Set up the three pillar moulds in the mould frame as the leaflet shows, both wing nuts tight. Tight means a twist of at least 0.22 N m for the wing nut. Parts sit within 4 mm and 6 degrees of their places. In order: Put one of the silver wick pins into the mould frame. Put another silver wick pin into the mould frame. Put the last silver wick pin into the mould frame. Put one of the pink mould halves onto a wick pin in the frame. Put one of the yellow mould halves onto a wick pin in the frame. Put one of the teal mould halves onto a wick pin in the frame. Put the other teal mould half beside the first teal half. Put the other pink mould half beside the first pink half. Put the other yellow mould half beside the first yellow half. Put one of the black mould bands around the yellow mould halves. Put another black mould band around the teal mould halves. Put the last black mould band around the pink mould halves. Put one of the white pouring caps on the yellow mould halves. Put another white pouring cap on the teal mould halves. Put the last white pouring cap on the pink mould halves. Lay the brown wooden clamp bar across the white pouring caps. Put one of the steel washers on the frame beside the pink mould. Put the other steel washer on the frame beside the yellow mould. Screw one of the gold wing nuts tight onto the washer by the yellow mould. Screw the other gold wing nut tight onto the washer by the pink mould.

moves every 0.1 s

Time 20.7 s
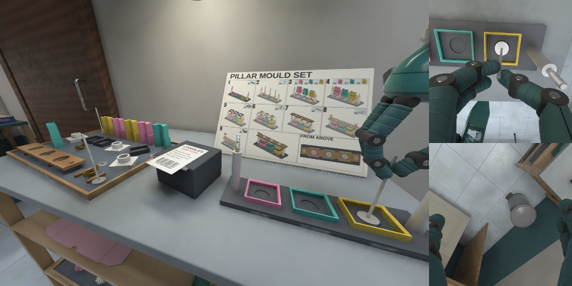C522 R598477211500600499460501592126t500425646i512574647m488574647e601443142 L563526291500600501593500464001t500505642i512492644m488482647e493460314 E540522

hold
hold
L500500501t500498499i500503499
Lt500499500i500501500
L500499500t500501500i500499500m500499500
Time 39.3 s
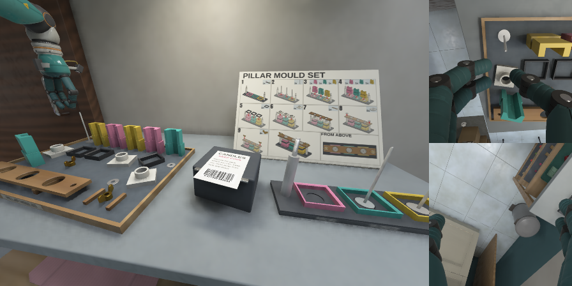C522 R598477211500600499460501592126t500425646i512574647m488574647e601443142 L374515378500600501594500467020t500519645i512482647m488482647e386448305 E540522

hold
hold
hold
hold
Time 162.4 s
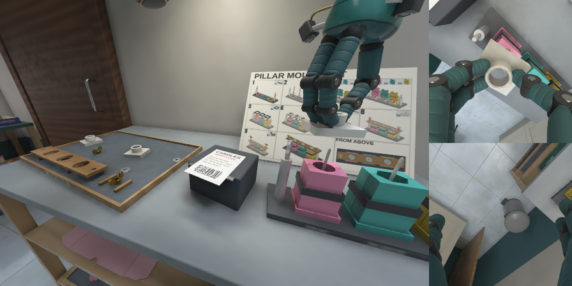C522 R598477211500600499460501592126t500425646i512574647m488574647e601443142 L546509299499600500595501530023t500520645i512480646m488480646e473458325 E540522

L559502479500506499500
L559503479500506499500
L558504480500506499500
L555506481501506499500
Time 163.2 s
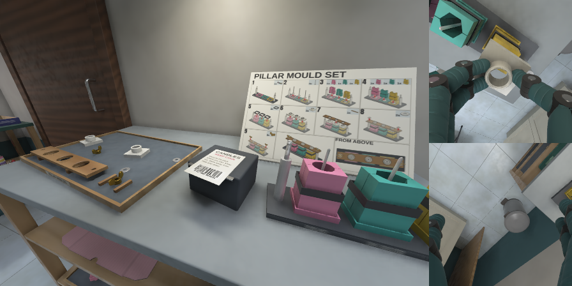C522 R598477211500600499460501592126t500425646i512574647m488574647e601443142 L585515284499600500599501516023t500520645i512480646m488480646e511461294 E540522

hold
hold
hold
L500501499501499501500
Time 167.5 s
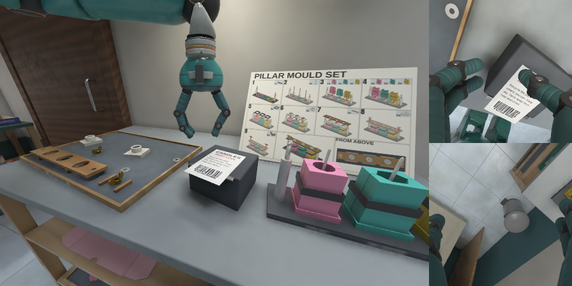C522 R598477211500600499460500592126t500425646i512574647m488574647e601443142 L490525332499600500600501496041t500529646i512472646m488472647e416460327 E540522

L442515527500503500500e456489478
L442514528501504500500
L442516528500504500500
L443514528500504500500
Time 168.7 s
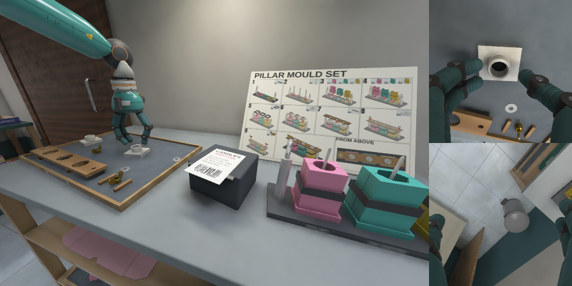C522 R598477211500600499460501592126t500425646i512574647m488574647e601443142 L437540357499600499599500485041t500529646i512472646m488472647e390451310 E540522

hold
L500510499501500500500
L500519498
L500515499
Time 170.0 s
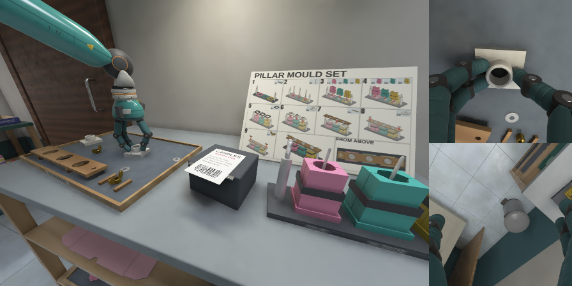C522 R598477211500600499460501592126t500425646i512574647m488574647e601443142 L437546357500600500599500485025t500522646i512479647m488480647e390452311 E540522

Lt500491497i500506498m500506498
Lt500491497i500508498m500507498
L503495499m500507498
L508489496500501500500
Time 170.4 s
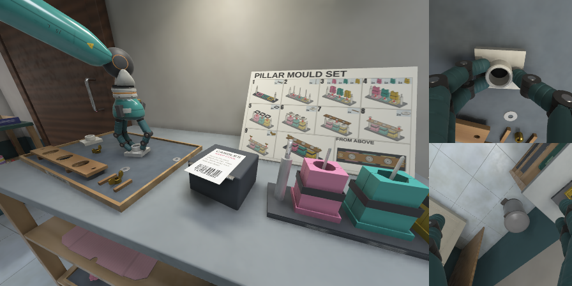C522 R598477211500600499460501592126t500425646i512574647m488574647e601443142 L438544356500600500599500485023t500521645i512480647m488481647e390452310 E540522

L521485490
L535483483500502500500
L546481478500502500500
L551479476500502500500
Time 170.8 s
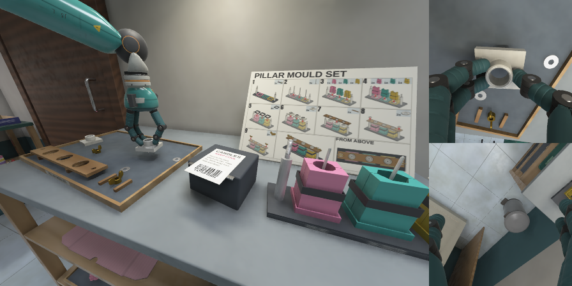C522 R598477211500600499460501592126t500425646i512574647m488574647e601443142 L454536348500600501598500483023t500521645i512480647m488481647e392452312 E540522

L553479474499502500500e519507518
L554479473499503500500e525506520
L554480474500503500500
L554482474499502500500
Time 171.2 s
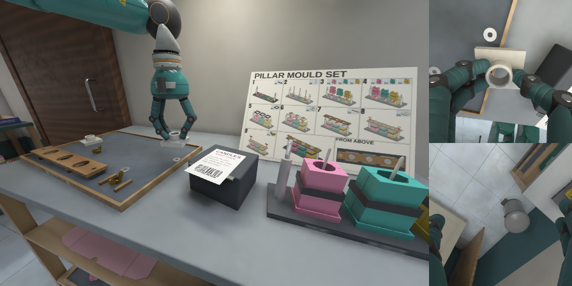C522 R598477211500600499460501592126t500425646i512574647m488574647e601443142 L477527336500600501598500479023t500521645i512480647m488481647e403456321 E540522

L554479475499502500500
L554480474500503500500
L554480473500503499500
L554481474499502499500
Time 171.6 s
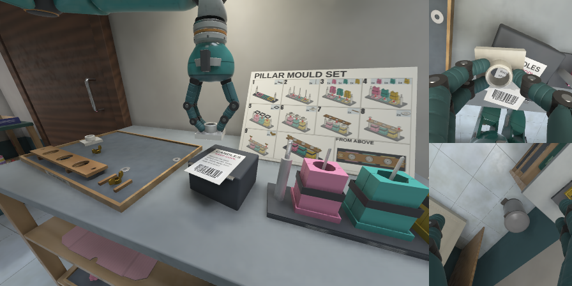C522 R598477211500600499460501592126t500425646i512574647m488574647e601443142 L501518324500600500597500475023t500521645i512480647m488481647e423460329 E540522

L554481474499502500500e557499509
L555482473500503500500e560496505
L555483473500503499500e560496500
L554485473500502500500e560497495
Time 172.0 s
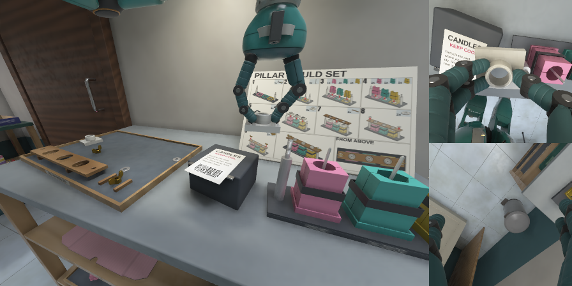C522 R598477211500600499460501592126t500425646i512574647m488574647e601443142 L525510312500600500596500471023t500521645i512480647m488481647e449459331 E540522

L555484474500502499500e559494489
L555488473500503499500
L555492473500503500500
L555495473500503500500
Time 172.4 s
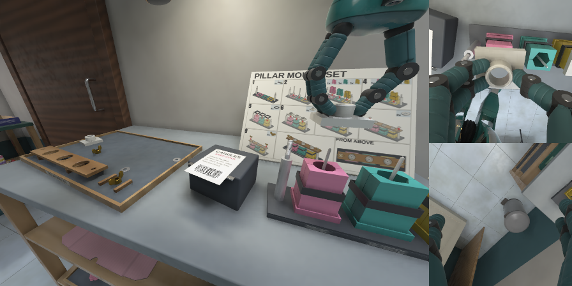C522 R598477211500600499460501592126t500425646i512574647m488574647e601443142 L549506300499600500595501467023t500521645i512480647m488481647e476457324 E540522

L550504476
L541512480501502499500
L526518487
L512521494
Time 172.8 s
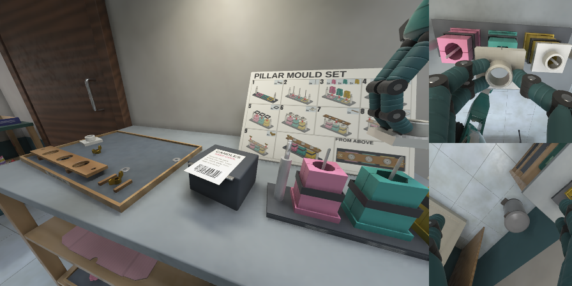C522 R598477211500600499460501592126t500425646i512574647m488574647e601443142 L564511292499600501594501465023t500521645i512480647m488481647e493459314 E540522

L504515499
hold
hold
hold
L499502499503500498500
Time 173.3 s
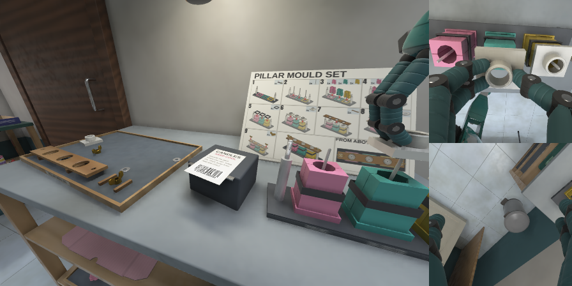C522 R598477211500600499460501592126t500425646i512574647m488574647e601443142 L565514292500600501594500465023t500521645i512480647m488481647e494461314 E540522

L498505497506501497500
L498511497
L499517499
L500518499
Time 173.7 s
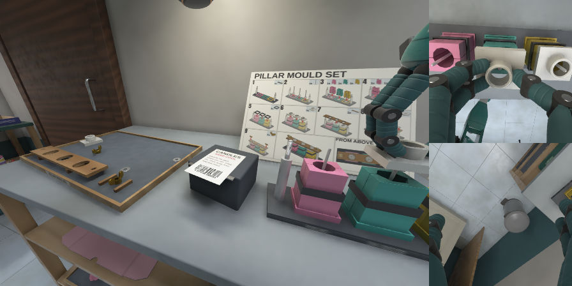C522 R598477211500600499460501592126t500425646i512574647m488574647e601443142 L564519291503600506593499464023t500521645i512480647m488481647e493463314 E540522

L500515500
L500510500
L500507499
L500507500
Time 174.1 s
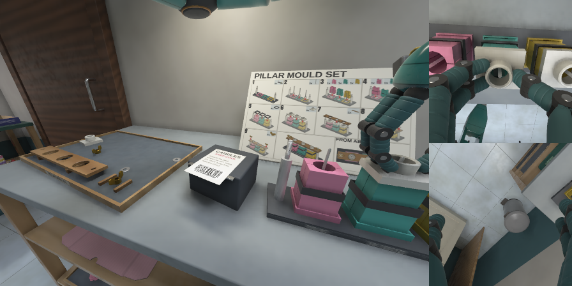C522 R598477211500600499460501592126t500425646i512574647m488574647e601443142 L564523291503600506593499464023t500521645i512480647m488481647e493465314 E540522

L500508500
L500506500
hold
hold
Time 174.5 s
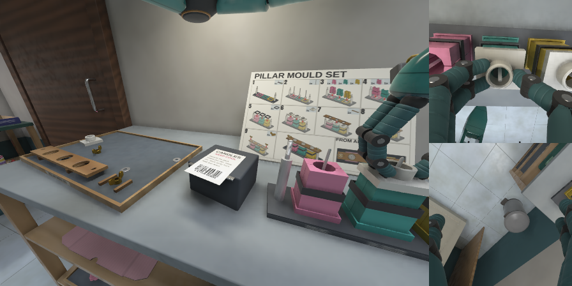C522 R598477211500600499460501592126t500425646i512574647m488574647e601443142 L564525291503600506593499464023t500521645i512480647m488481646e493466314 E540522

L500502500t500493498i500506498m500504499
L500501500t500498500i500502500m500501500
Lt500501500i500499500m500499500
Lt500502500i500498500m500498500
Lt500503500i500497500m500496500
Lt500504500i500495500m500495500
L500500500t500508500i500492500m500491501
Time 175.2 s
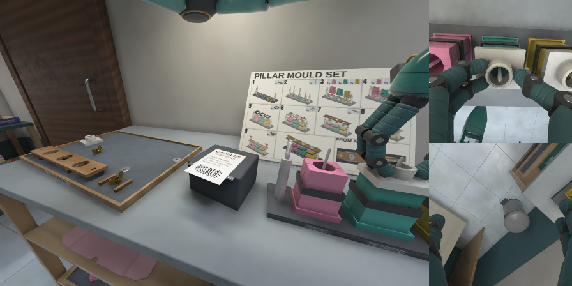C522 R598477211500600499460501592126t500425646i512574647m488574647e601443142 L564525291503600506593499464029t500524646i512477647m488479646e493466314 E540522

L500497500t500508500i500492500m500491501
L500487500t500505500m500491501
L500475501t500501500i500499500m500496501
L498470501t500499500i500501500m500501500
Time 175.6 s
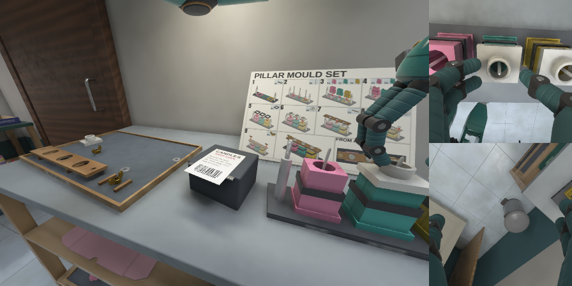C522 R598477211500600499460501592126t500425646i512574647m488574647e601443142 L564520291503600506593499464044t500531646i512470647m488470647e493463314 E540522

L492473503500499500500m500502500
L478480511500497500500t500499500
L463488519500495500500i500501500
L451497524499493500500
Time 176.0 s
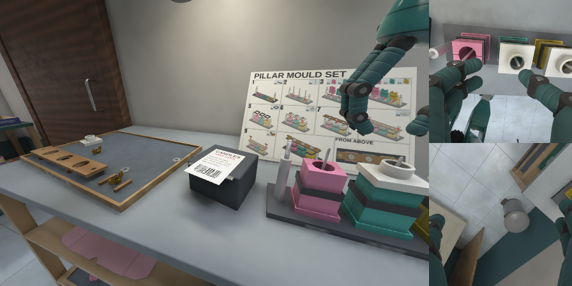C522 R598477211500600499460501592126t500425646i512574647m488574647e601443142 L555511296503600506595499468041t500530646i512471647m488471647e484458320 E540522

L444503526499493500500
L442507527499493501500
L442508527499493501500
L442509528499493500500
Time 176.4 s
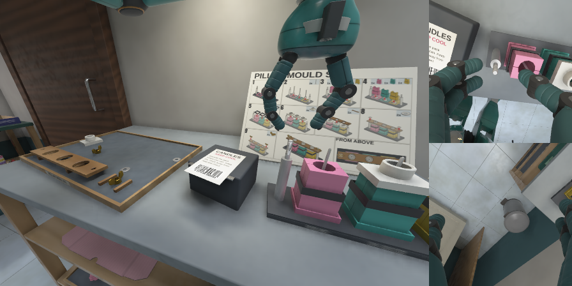C522 R598477211500600499460500592126t500425646i512574647m488574647e601443142 L530513308503600505598498479041t500529646i512472647m488471647e458459330 E540522

L442510528499493500500e436498505
L442510528499493501500e437496499
L443509527499492501500e439496493
L443509527499492501500e439494488
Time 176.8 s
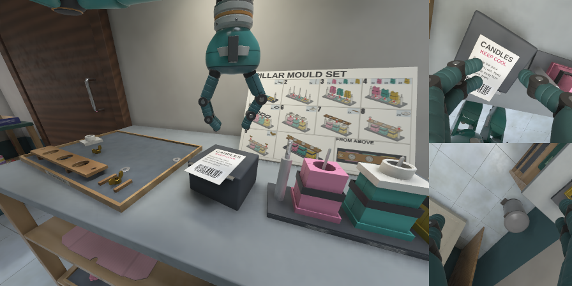C522 R598477211500600499460500592126t500425646i512574647m488574647e601443142 L505517320503600504599498490041t500529646i512472647m488471647e430458330 E540522

L442510528499493501500e443493483
L442511528499493501500e445490478
L443509528500493500500
L442509527500493500500
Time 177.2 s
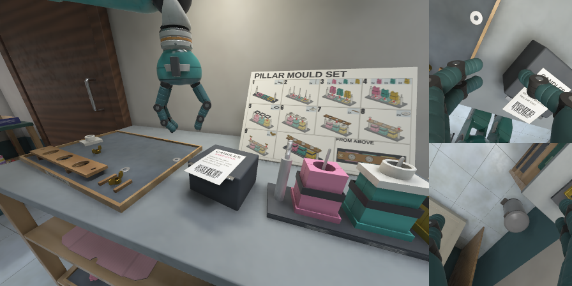C522 R598477211500600499460500592126t500425646i512574647m488574647e601443142 L479522333502600503600498501041t500529646i512472647m488471647e405454321 E540522

L442510527500493501500
L443509528500493501500
L443509528499493500500
L442510528499493500500
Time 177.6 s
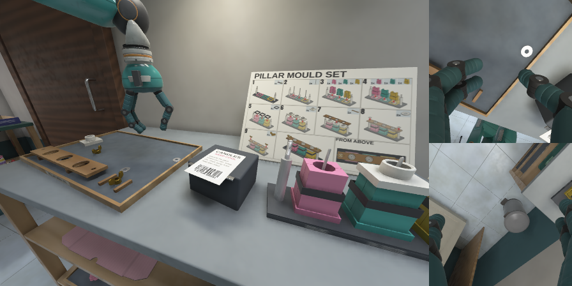C522 R598477211500600499460501592126t500425646i512574647m488574647e601443142 L454526346502600502599498512041t500529646i512472647m488471647e390448309 E540522

L442510528500493500500
L442509527500492501500
L442509527500492501500
L442510528500493501500
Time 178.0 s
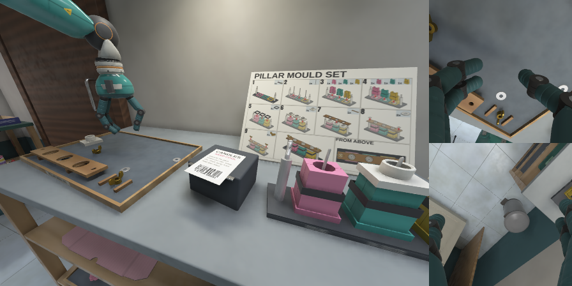C522 R598477211500600499460501592126t500425646i512574647m488574647e601443142 L429530358501600501597498524041t500529646i512472647m488471647e385445303 E540522

L442510528500493501500
L443509527500493500500
L443510527500493500500
L442510527500493501500
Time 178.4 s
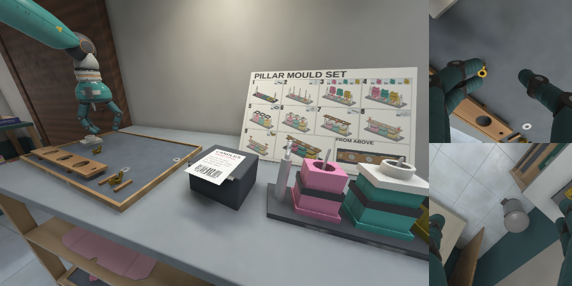C522 R598477211500600499460501592126t500425646i512574647m488574647e601443142 L404534371502600501594498534041t500529646i512472647m488471647e386447304 E540522

L443510526500493501500
L449509524500494501500
L458509520500495501500
L473509512501496501500
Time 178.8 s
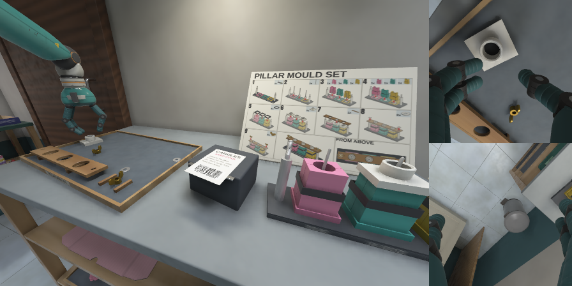C522 R598477211500600499460501592126t500425646i512574647m488574647e601443142 L382539382501600500591499542041t500529646i512472647m488471647e390456312 E540522

L487509506
hold
L500502501500500501500
hold
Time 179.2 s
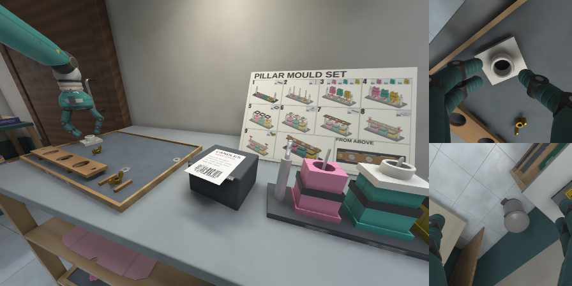C522 R598477211500600499460501592126t500425646i512574647m488574647e601443142 L378541383500600500590500544041t500529646i512472647m488471647e391459313 E540522

L500500500
L500501500
L501509502
L502516503500501500500
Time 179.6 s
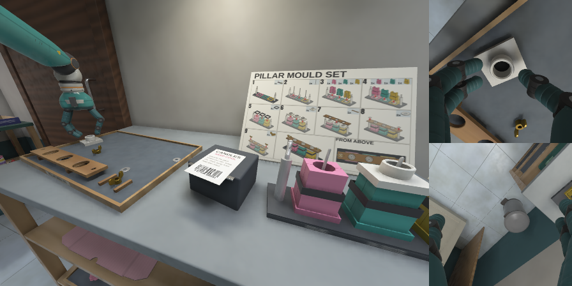C522 R598477211500600499460501592126t500425646i512574647m488574647e601443142 L379543384500600500590500544041t500529646i512472647m488471647e391460314 E540522

L502512503
L501504501
hold
hold
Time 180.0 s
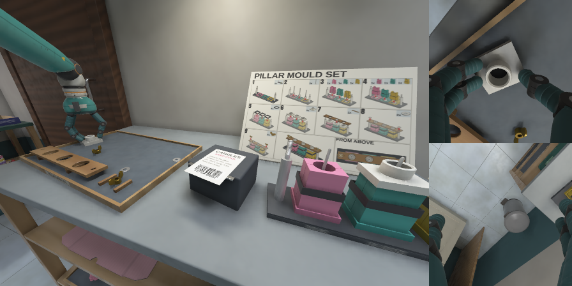C522 R598477211500600499460501592126t500425646i512574647m488574647e601443142 L379546384500600500590500543041t500529646i512472647m488471647e392462315 E540522

L500501500t500495500i500505500m500504500
L500502500t500488500i500512500m500512500
Lt500488500i500512500m500512500
Lt500489500i500511500m500512500
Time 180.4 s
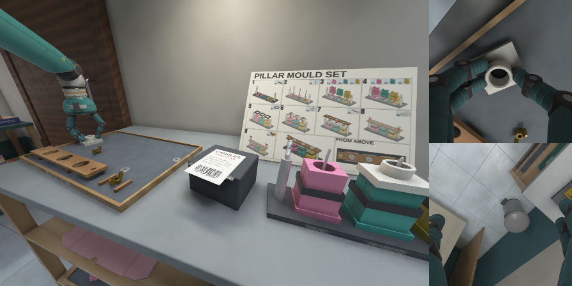C522 R598477211500600499460501592126t500425646i512574647m488574647e601443142 L379546384500600500590500543025t500521646i512480647m488479647e392463315 E540522

Lt500497499i500502499m500501499
Lt500494497i500504498m500503498
Lt500491496i500506497m500505497
L501500500
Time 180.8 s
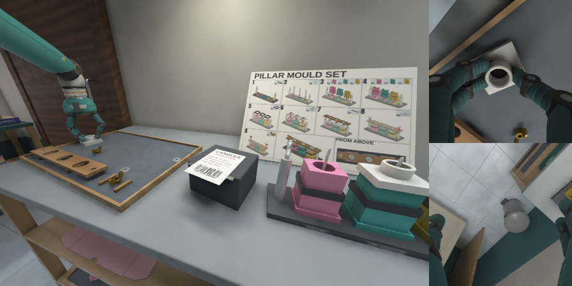C522 R598477211500600499460501592126t500425646i512574647m488574647e601443142 L379546384500600500590500543024t500520646i512480647m488479647e392462315 E540522

L503496498500501500500t500490497i500508498m500508498
L508491496500502500500
L520487491500505500500
L534487484499508500500
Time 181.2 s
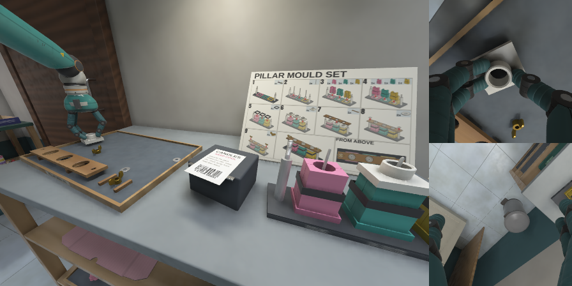C522 R598477211500600499460501592126t500425646i512574647m488574647e601443142 L384543382500600500592500540023t500520646i512480647m488480647e390458312 E540522

L545486478499510500500
L552485475500511500500
L554485474500512499500
L554486473499513499500
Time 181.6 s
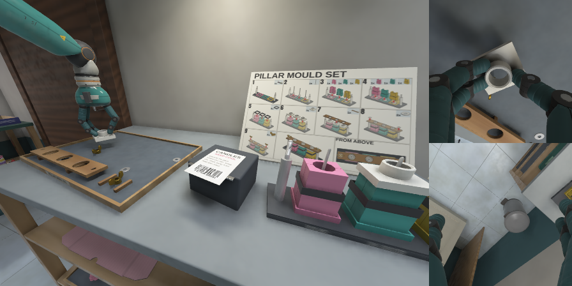C522 R598477211500600499460501592126t500425646i512574647m488574647e601443142 L405536371500600501597500524023t500520646i512481647m488480647e386448305 E540522

L555486473499513499500
L555487474499512500500
L555487474499512500500
L555487473499513499500
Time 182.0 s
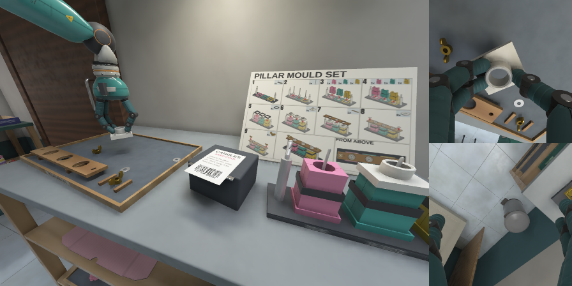C522 R598477211500600499460501592126t500425646i512574647m488574647e601443142 L429530359499600501600501505023t500520646i512481647m488480647e386445304 E540522

L554487473499512499500
L555487473499512499500
L555487474499512500500
L555487474499513500500
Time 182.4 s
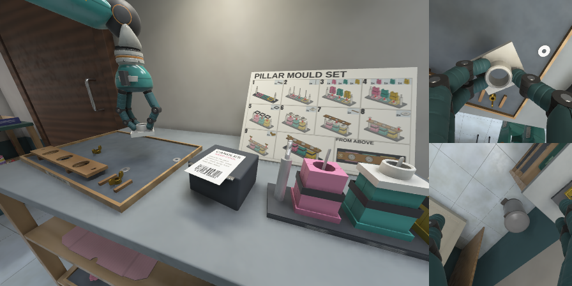C522 R598477211500600499460501592126t500425646i512574647m488574647e601443142 L453524347499600500599501486023t500520646i512481647m488480647e390449310 E540522

L554487473499513499500e524511523
L554487473500512499500e529511525
L555487473500512500500
L555489473499512500500
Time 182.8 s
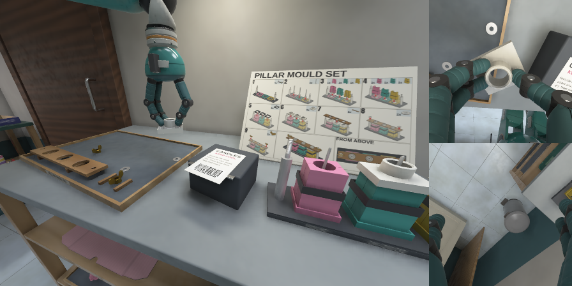C522 R598477211500600499460501592126t500425646i512574647m488574647e602443142 L476518334499600500594501467023t500520646i512481647m488480647e403454321 E540522

L555487474500512499500
L554489473499513500500
L555489473499513500500
L556490473500513499500e559504512
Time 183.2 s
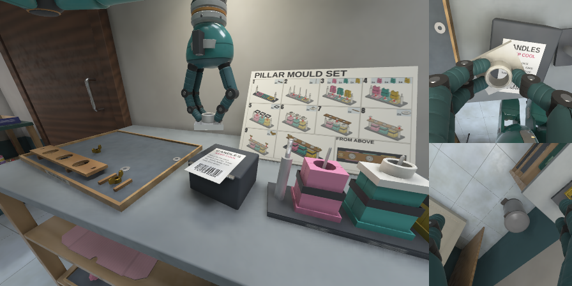C522 R598476211500600499460501592126t500425646i512574647m488574647e602443142 L500513322499600500586500449023t500520646i512481647m488480647e427460330 E540522

L555491473500512499500
L555492473500512500500
L555495472499513500500
L554496473500513499500
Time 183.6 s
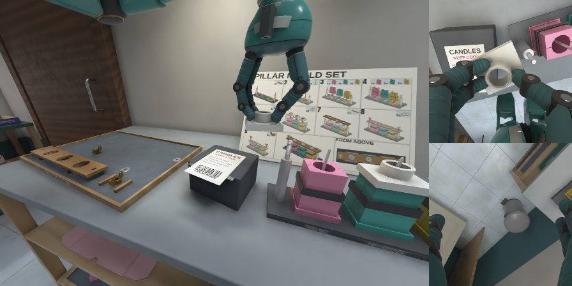C522 R598477211500600499460501592126t500425646i512574647m488574647e601443142 L524510310499600500575500434023t500520646i512481647m488480647e454462331 E540522

L551500475500512499500
L544505478500510499500
L531510485500507499500
L516514492500504500500
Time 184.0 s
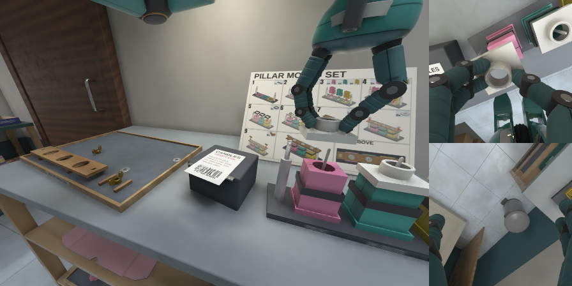C522 R598477211500600499460501592126t500425646i512574647m488574647e601443142 L543512300500600500564500423023t500520646i512481647m488480647e474464326 E540522

L506510497
L502503499500500499500
hold
hold
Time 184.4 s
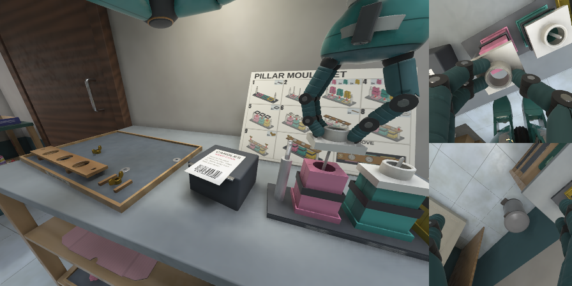C522 R598477211500600499460501592126t500425646i512574647m488574647e601443142 L545514299500600500563500422023t500520646i512481647m488480647e476465325 E540522

L499501499501499498500
L499504498502499497500
L499511498
L499517499
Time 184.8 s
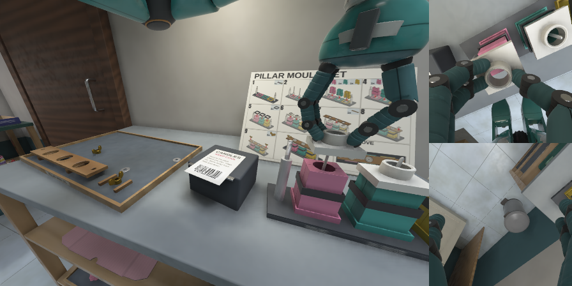C522 R598477211500600499460501592126t500425646i512574647m488574647e601443142 L545517299503600502564500423023t500520646i512481647m488480647e474466325 E540522

L500518500
L500515500
L500510500
L500506500
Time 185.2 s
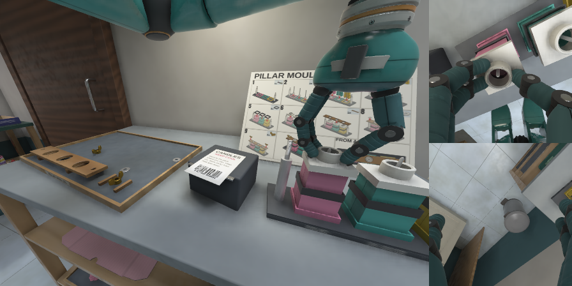C522 R598477211500600499460501592126t500425646i512574647m488574647e601443142 L545523298502600501564500423023t500520646i512481647m488480647e474470326 E540522

L500507500
L500509500
hold
hold
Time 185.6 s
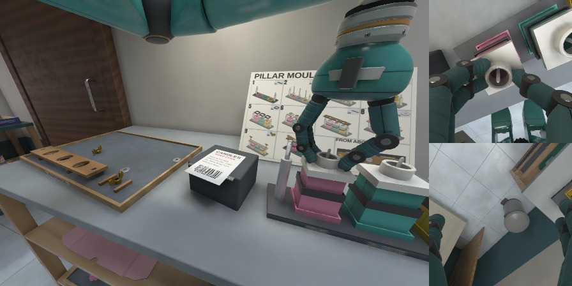C522 R598477211500600499460501592126t500425646i512574647m488574647e601443142 L545525299502600502564500423023t500520646i512481647m488480646e474471326 E540522

Lt500492497m500506498
Lt500497499i500503499m500502499
Lt500501500i500499500m500499500
Lt500502500i500498500m500498500
Lt500503500i500497500m500497500
Lt500504500i500496500m500496500
L499500500t500508500i500491500m500491501
L499498500t500509500i500491500m500490501
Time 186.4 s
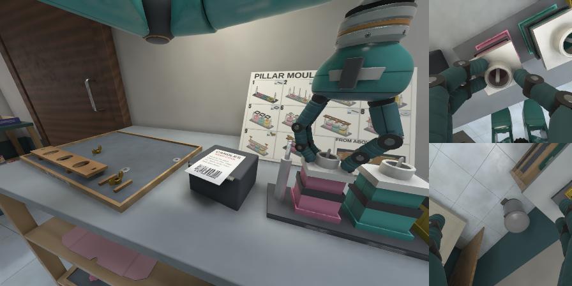C522 R598477211500600499460501592126t500425646i512574647m488574647e601443142 L545525299503600502564500423032t500525646i512477647m488476646e474471326 E540522

L500488500t500506500i500491500m500491501
L500478500t500501500i500498500m500497500
L500473500i500501500m500502500
L500475500
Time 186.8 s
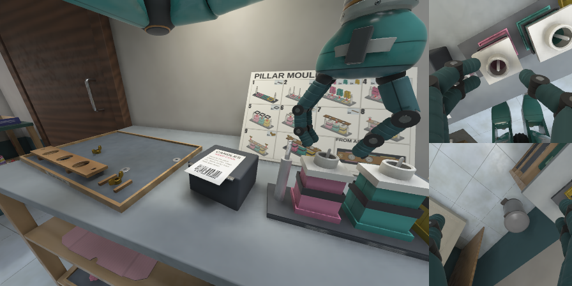C522 R598477211500600499460501592126t500425646i512574647m488574647e601443142 L545517298503600502564499423044t500530646i512470647m488469647e474467326 E540522

L500485500t500499500i500502500m500503500
hold
hold
hold
Lt500502501i500498501m500498501
